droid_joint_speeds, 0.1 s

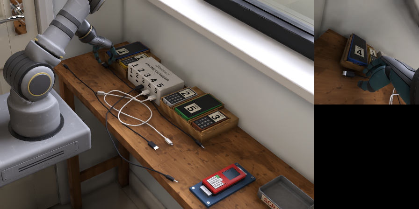R joints -5 47 52 108 92 -69 -45, 429 258 845, 5 5 -100, 86 -50 2, 23, tips 13 22 104, 18 57 105, 3 57 105. Torso joints 530. Base. Camera -267 -941 1689, 50 63 -60, 81 -59 5

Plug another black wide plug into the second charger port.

[-0.21, 0.16, -0.09, -0.33, 0.27, -0.35, 0.43, 0.59, 0.000, 0.000, 0.000, 0.000, 0.000, 0.000, 0.000, 0.000, 0.000, 0.000, 0.000, 0.000, 0.00]
